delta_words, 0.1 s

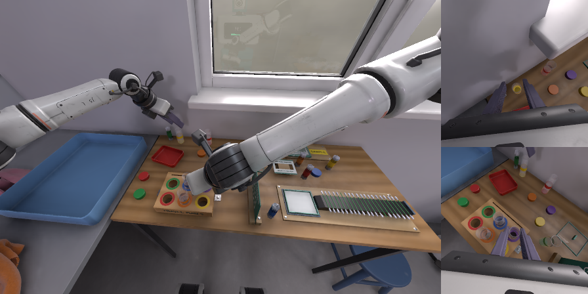R -51 409 270, -26 85 46, 87 0 49, 29. L -197 377 540, 27 85 46, 86 0 -51, 47. Base. Camera 489, 0 70 72, 100 0 0

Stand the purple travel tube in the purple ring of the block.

R up 1 open 15 L right 1 down 13 near 3 B500500500
